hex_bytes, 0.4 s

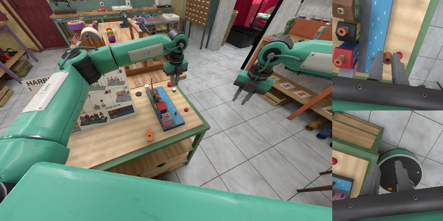R 328 351 358, -2 100 0, 80 1 -60, 27. L 45 367 504, 0 100 2, 92 -1 40, 15. Base. Camera 552, 0 76 65, 100 0 0

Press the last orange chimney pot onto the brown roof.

7FC7FB7FE800800800C149DD46D7B1810808832FF9800800800
